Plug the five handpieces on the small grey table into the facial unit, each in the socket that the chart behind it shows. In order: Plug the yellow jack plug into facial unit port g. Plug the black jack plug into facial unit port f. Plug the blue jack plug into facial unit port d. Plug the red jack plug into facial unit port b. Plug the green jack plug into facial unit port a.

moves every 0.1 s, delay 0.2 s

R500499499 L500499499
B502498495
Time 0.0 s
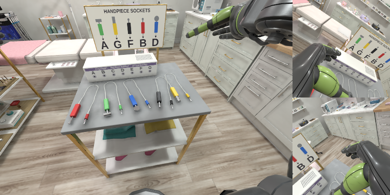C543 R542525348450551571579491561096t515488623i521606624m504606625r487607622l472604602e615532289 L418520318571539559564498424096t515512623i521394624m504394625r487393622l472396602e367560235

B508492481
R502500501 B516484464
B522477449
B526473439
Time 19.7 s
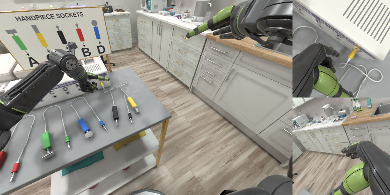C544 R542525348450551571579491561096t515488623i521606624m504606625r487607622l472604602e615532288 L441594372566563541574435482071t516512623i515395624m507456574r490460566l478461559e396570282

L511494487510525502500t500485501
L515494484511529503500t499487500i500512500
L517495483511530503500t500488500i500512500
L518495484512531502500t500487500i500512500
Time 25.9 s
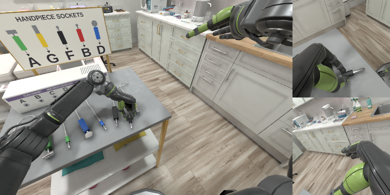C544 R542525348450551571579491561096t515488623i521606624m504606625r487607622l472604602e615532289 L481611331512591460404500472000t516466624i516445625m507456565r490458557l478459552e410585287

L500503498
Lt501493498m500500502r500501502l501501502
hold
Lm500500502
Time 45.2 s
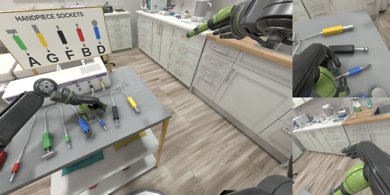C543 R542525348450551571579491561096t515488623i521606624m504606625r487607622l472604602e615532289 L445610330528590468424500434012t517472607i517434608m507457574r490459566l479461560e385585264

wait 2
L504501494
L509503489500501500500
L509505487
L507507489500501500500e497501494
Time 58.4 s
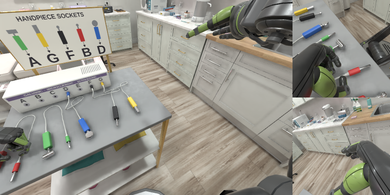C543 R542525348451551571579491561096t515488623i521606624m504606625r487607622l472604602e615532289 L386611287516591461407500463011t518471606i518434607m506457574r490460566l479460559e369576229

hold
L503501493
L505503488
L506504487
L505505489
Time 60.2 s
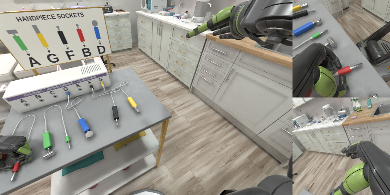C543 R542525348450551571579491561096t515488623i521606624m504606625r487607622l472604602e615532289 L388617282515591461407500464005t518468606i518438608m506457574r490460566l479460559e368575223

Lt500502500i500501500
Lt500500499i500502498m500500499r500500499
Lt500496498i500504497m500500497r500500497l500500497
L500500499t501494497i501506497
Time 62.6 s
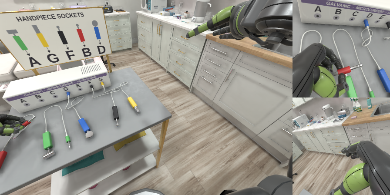C543 R542525348451551571579491561096t515488623i521606624m504606625r487607622l472604602e615532289 L387598311579560513544459420002t518466606i518442607m506455563r490457556l478458551e367556209

L496505526488464494500e500525526
L496505525487464494500
L495507523487463494500
L495508522488464494500
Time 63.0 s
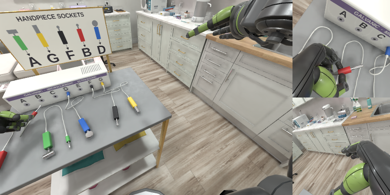C543 R542525348451551571579491561096t515488623i521606624m504606625r487607622l472604602e615532289 L385601325567559545574441467002t518466606i520443608m506455563r490457556l478458551e367565216

L496508519488466495500
L496508516489470495500
L497506511492477496500
L498504506494484498500t501493497i500507497
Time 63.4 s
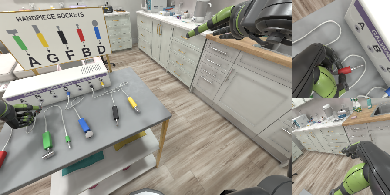C543 R542525348451551571579491561096t515488623i521606624m504606625r487607622l472604602e615532289 L382604333547563562574434512002t518466606i520443608m506455563r490457556l478458551e369576233

L499501502497492499500t501494497i500506497
Lt501497498i500504498
L501499499500500500500m500501501
L501499499m500501502r500500501l501501501
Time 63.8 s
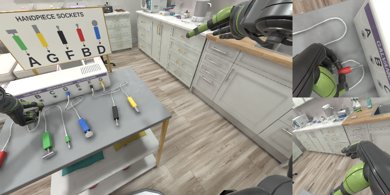C543 R542525348451551571579491561096t515488623i521606624m504606625r487607622l472604602e615532289 L380606337533567566565433536002t518466606i518443608m506455563r490457556l478458551e372578242

hold
hold
L497500503
L494501507
L494501509
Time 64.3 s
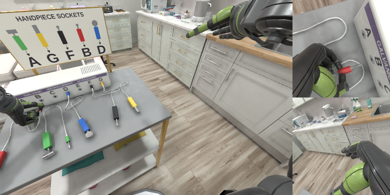C543 R542525348450551571579491561096t515488623i521606624m504606625r487607622l472604602e615532289 L380606337533567566565433536002t518466606i518442608m506456564r490457557l479459552e372579243

L495499508
L496498507
L496499506
L496499507
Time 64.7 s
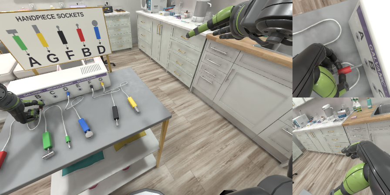C543 R542525348451551571579491561096t515488623i521606624m504606625r487607622l472604602e615532289 L378607341533567566565433536002t518466606i518442608m506456564r490457557l479459552e373579246

L496498507
L497499504
L499499501
hold
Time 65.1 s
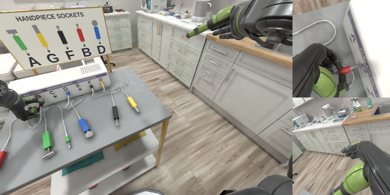C543 R542525348451551571579491561096t515488623i521606624m504606625r487607622l472604602e615532289 L375607344533567566565433536002t518466606i518442608m506456564r490457557l479459552e375579249

Lt500496498i501505497
Lt501493497i502508496
L500498501t502487494i503513493
L500498502t503481489i504519488
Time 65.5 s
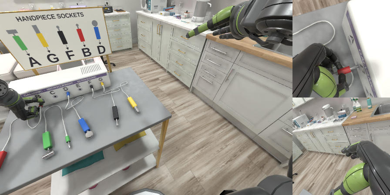C543 R542525348450551571579491561096t515488623i521606624m504606625r487607622l472604602e615532289 L375607345533567566565433536002t518466606i518442608m506456564r490457557l479459552e375579249

L498498505t503478487i505520486m500500499
L496498507r500500499l500499499
L495498509i505521486m500499499
L495499509
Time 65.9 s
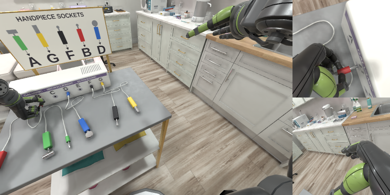C543 R542525348450551571579491561096t515488623i521606624m504606625r487607622l472604602e615532289 L375607346533567566565433536001t518465606i518443608m506456564r490457557l479459552e375579251

L494499510i505521485
L493499512
L494499512
L495499510
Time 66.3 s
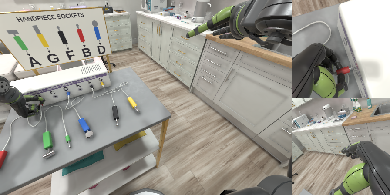C543 R542525348450550571579491561096t515488623i521606624m504606625r487607622l472604602e615532290 L373606349533567566565433536001t516465606i518443608m506455563r490457556l478458551e376579254

L496499508
hold
hold
L497499505
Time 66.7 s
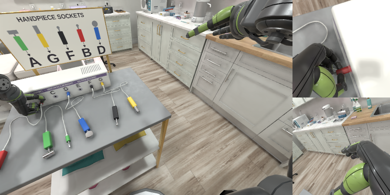C543 R542525348450550571579491561096t515488623i521606624m504606625r487607622l472604602e615532290 L372607351533568566565433536001t515465605i518443608m506455563r490457556l478458551e377579256

L499499502
L500499499
L502499498500500500500
L502499498
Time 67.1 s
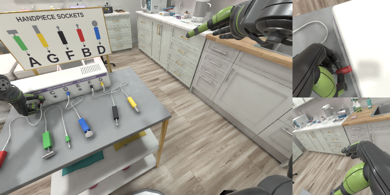C543 R542525348450550571579491561096t515488623i521606624m504606625r487607622l472604602e615532289 L372607350532567566565433536001t516465606i518443608m506455563r490457556l478458551e377579255

hold
Lt503482489i504518488m500500499r500499499l500500499
Lt502486493i503514492m500500498r500499498
Lt501490495i502511494
hold
Lt500495497i501506497m500500501
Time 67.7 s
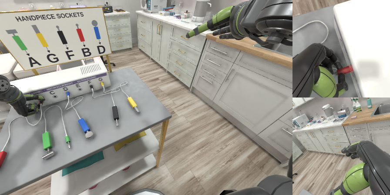C543 R542525348450551571579491561096t515488623i521606624m504606625r487607622l472604602e615532289 L373607349532568566565433537001t517465606i518443608m506455562r490457556l478458550e377579254

Lt500499500i500501500m500500501r500500501
Lt500502500i500498500
Lt500504501i499496500
Lt500507501i499492499m500501503r500501502l500501501
Lt500507501m500501506r500500504l500501503
Lt501502499r500501504l501502506
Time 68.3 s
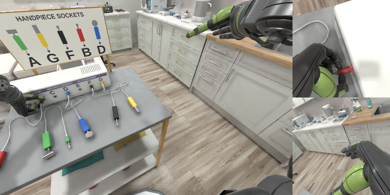C543 R542525348450551571579491561096t515488623i521606624m504606625r487607622l472604602e615532289 L373607349532567566565433536005t517468606i518440608m506455562r490457556l478458550e377579254

Li500499500m500500506r500503504l501501504
L499497497t500498499i500501500m500500506r500503504
L498494494r500502504l500500502
L497488490501501500500m500500503r500500502
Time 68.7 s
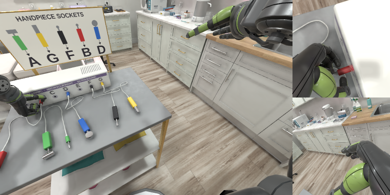C543 R542525348450551571579491561096t515488623i521606624m504606625r487607622l472604602e615532289 L373607349532567566565433536013t518473606i517434608m506456569r490459560l478460555e377579254

L498483486501504500500r500500502
L500481483504512502500r500500502l500500502e489491478
L504483482508525505500e486490466
L509485482511534507500r500499501e488494463
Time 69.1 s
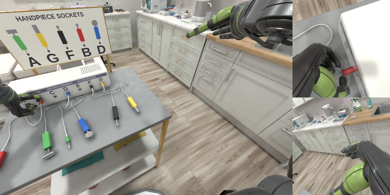C543 R542525348450551571579491561096t515488623i521606624m504606625r487607622l472604602e615532289 L372602345534567566566433534011t517472606i517434608m506456574r490460564l478460557e375577250

L513487482512536507500l501501501e490493464
L516490482512536507500e492492467
L520492482512537508500
L523494483512536508500
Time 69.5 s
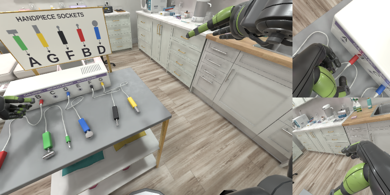C543 R542525348450551571578491561096t515488623i521606624m504606625r487607622l472604602e615532289 L376597338552563558577437499011t517472606i517434608m506456574r490460566l478460559e369574236

L525495483512536507500
L526498484512536507500
L528500485512536507500
L529502485512537507500
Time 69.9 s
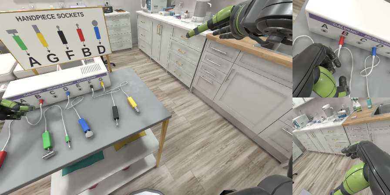C543 R542525348450551571579491561096t515488623i521606624m504606625r487607622l472604602e615532289 L387594329572562531566452442011t517472606i517434608m506456574r490460566l479461559e368571225

L529504485512538508500
L529506487512537508500
L528508488512536507500
L526509489512536507500
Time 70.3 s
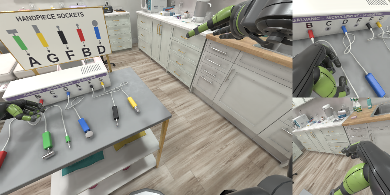C543 R542525348450551571579491561096t515488623i521606624m504606625r487607622l472604602e615532289 L399595321574567501527472408011t517472606i517434608m506456574r490460566l479461559e368573224

L525511490512536508500
L523513492512537508500
L519514493511536507500
L515515494511535507500
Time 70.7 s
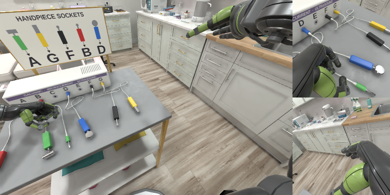C543 R542525348451551571579491561096t515488623i521606624m504606625r487607622l472604602e615532289 L410600316560577477477489403011t517472606i517434608m506456574r490460566l479461559e371581231

L512516496511533507500
L508514498509528506500
L504510498507520504500
L502505499504512503500
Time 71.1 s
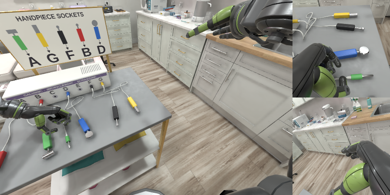C543 R542525348451551571579491561096t515488623i521606624m504606625r487607622l472604602e615532289 L416607313535587465431499427011t517472606i517434608m506456574r490460566l479461559e375586242

L500502499
hold
hold
hold
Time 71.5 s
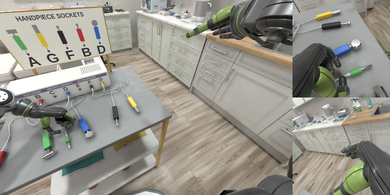C543 R542525348450551571579491561096t515488623i521606624m504606625r487607622l472604602e615532289 L416610313524591465418500443011t517472606i517434608m506456574r490460566l479461559e377588247

L504501493
L508503487
L509505486
L507507488e496499487
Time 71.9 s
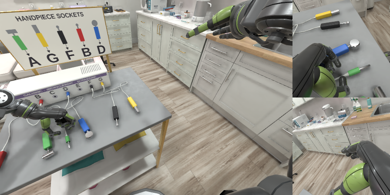C543 R542525348450551571579491561096t515488623i521606624m504606625r487607622l472604602e615532289 L417611311524591465418500443011t517472606i517434608m506456574r490460566l479461559e377588246

L504509492
L502510497
L501510499
L500507500
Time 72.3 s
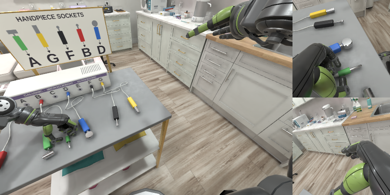C543 R542525348450551571579491561096t515488623i521606624m504606625r487607622l472604602e615532289 L420615307524591465418500442011t517472606i517434608m506456574r490460566l479461559e376588241

hold
L500503499500500500500t500500501
hold
hold
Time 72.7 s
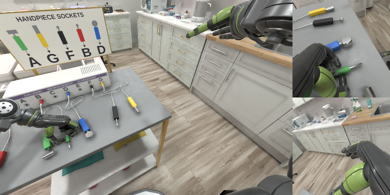C543 R542525348450551571579491561096t515488623i521606624m504606625r487607622l472604602e615532289 L420617307524591465418500443011t518472606i518435607m506456574r490460566l479461559e376589241

Lt499495501i500504501
hold
Li500505500
Li501505500
Li501505500
Lt499502500i500500501
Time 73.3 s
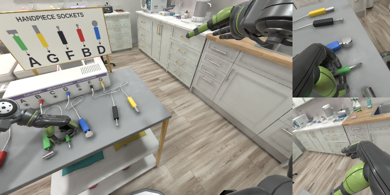C543 R542525348450551571579491561096t515488623i521606624m504606625r487607622l472604602e615532289 L420617307525591466418500443005t518467606i518438608m506456574r490460566l479461559e376589240

L500503499t500500499i500501499
Lt500497498i500504498m500500497r500500497l500500498
Lt500494497i501506497
Lt500495498i501505498m500500497r500500497l501500497
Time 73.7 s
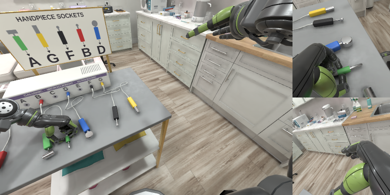C543 R542525348450551571579491561096t515488623i521606624m504606625r487607622l472604602e615532289 L420617307525591466418500442004t518468606i519441607m506456574r490460566l479461559e376589240

L499499499t500494498i501507498m500500497r500500497
L499493499m500500497l501499497
L499486499499498500500t500494498m500500497r499500497
L498480499498493499500t500496498i501505498m500500497r499500497l500500498
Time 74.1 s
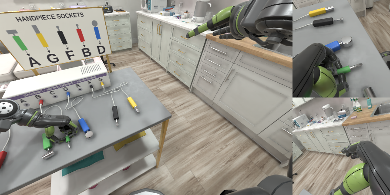C543 R542525348450551571579491561096t515488623i521606624m504606625r487607622l472604602e615532289 L420617307525591465418500443002t518466605i519442607m506456570r491460562l479461556e376589240

L494478500495485497500t500498499i500503499m500500497l500500498
L490478501492474494500m500500497r500499498l500499498
L485481501490466493500l500499499
L482483501489464493500r500498499
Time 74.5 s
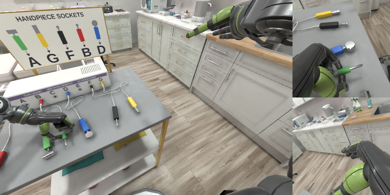C543 R542525348450551571579491561096t515488623i521606624m504606625r487607622l472604602e615532289 L418610307530589465425499434002t518466606i518442608m506456566r490460559l479461554e374586239

L479485502488464492500
L476488503488465492500
L474490504489465492500
L473492505489464493500
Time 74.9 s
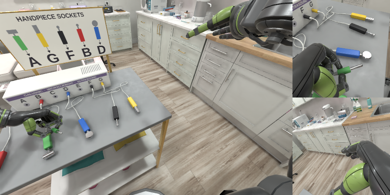C543 R542525348450551571578491561096t515488623i521606624m504606625r487607622l472604602e615532289 L412602308556579474468491406002t518466606i518442608m506456564r490458558l479460552e370579226

L472495506488464493500
L470496506488464493500
L470498507489465493500
L470500508489465493500
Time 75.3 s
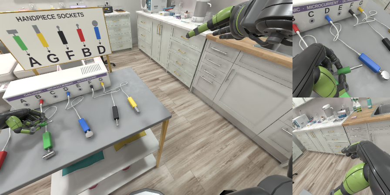C543 R542525348450551571579491561096t515488623i521606624m504606625r487607622l472604602e615532289 L401599312573568496518475405002t518466606i518442608m506456564r490458558l479460552e367567215

L471502509488465493500i501504498m500500501
L471503510488464493500l500499500
L472504511488464492500t501497498i501505497m500499500
L474505511489464492500t501496498m500499499r500499499l500499499
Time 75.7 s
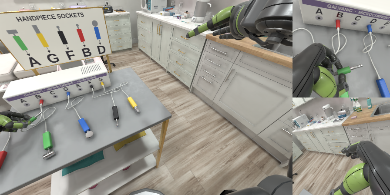C543 R542525348450551571579491561096t515488623i521606624m504606625r487607622l472604602e615532289 L388599316575562524559456432002t518466606i518442608m506456564r490458558l479460552e367561211

L477507512488464493500t501495498i501506497m500499498
L479508514488463493500t500494497i501507496r500499499
L483509514488464493500t500493497l500500499
L487509514489467493500
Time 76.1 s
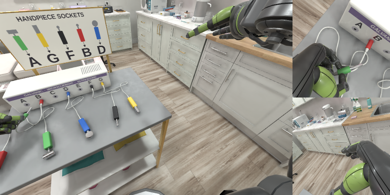C543 R542525348451551571579491561096t515488623i521606624m504606625r487607622l472604602e615532289 L375601322561561550577440479003t518466606i518442608m506455564r490457557l478458552e367567217

L491507512491473495500t501493497e505512531
L495505509493480496500r500500499
L498502504496488498500t501495498i501506497
L501501501498495499500t501497499i501504498
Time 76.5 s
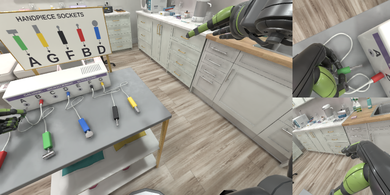C543 R542525348451551571579491561096t515488623i521606624m504606625r487607622l472604602e615532289 L368605329539566565570433526002t518466606i518442607m506455563r490457556l478458551e369576230

Lt500497499i501504499r500500501l501500501
Lm500501501r500501501
Lm500501502
Lr500501501l500500501
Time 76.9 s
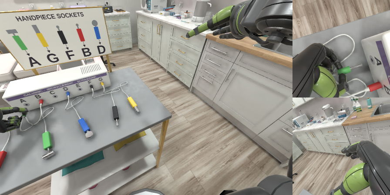C543 R542525348451551571579491561096t515488623i521606624m504606625r487607622l472604602e615532289 L367606330533567566565433536003t518466606i519442608m506455563r490457556l478458551e370577234

hold
hold
hold
L497499504498498499500
L494500508497496498500
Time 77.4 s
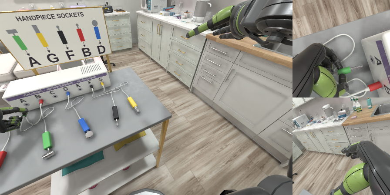C543 R542525348450551571579491561096t515488623i521606624m504606625r487607622l472604602e615532289 L367606330533567566565433536003t518466606i519442608m506456565r490458558l478458552e370577234

L495499509498497499500
L496499508
L496499507
L496499507
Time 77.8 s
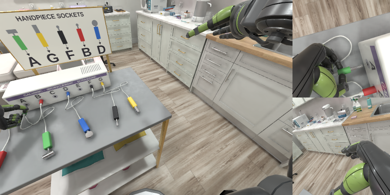C543 R542525348451551571579491561096t515488623i521606624m504606625r487607622l472604602e615532289 L365606333532569565562433541003t518466606i519442608m506456565r490458558l478458552e371578239

L496498507
L497499507
L498499504
hold
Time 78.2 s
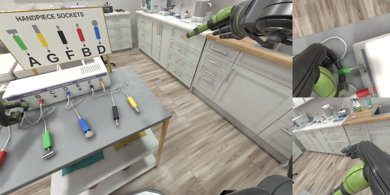C543 R542525348451551571579491561096t515488623i521606624m504606625r487607622l472604602e615532289 L363607337532569565562433541003t518466606i519442608m506456565r490458558l478458552e372578243

L500498500t500496498i500505498
hold
Lt501495498l501501501
L500499501t502492496i502509495
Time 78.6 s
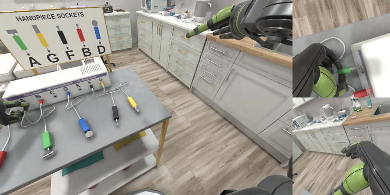C543 R542525348450551571579491561096t515488623i521606624m504606625r487607622l472604602e615532289 L362606338531569565562433541002t517466606i518442608m506456565r490458558l478458552e373578244

L500498502t501489495i502511494l500500499
L498498504t502486493i503513492m500499499r499499499
L497499507t502484492i503515491
L495499509t503483491i504516490m500499498r500499499
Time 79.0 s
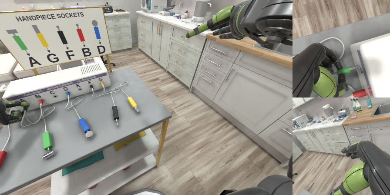C543 R542525348450551571579491561096t515488623i521606624m504606625r487607622l472604602e615532289 L362606338531569565562433541001t517466606i518443608m506456565r490458558l478459552e373578245

L495499510t503481489i504518488m500500499
L495499510t504479487i504520486r500500499l500499499
L494499511t505478486i505521485
L494499511
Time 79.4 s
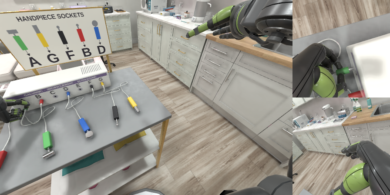C543 R542525348450550571579491561096t515488623i521606624m504606625r487607622l472604602e615532289 L360606341532569565562433541001t515465606i518443608m506455563r490457557l478459551e374578249

L495499510
hold
hold
hold
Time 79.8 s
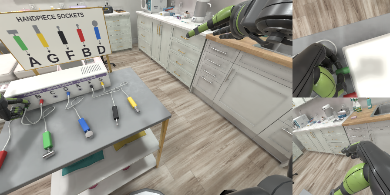C543 R542525348450550571579491561096t515488623i521606624m504606625r487607622l472604602e615532290 L359606344531569565562433541001t515464605i518443608m506455563r490457556l478458551e374578252

L498499504
L499499502
L501499500
L502499498
hold
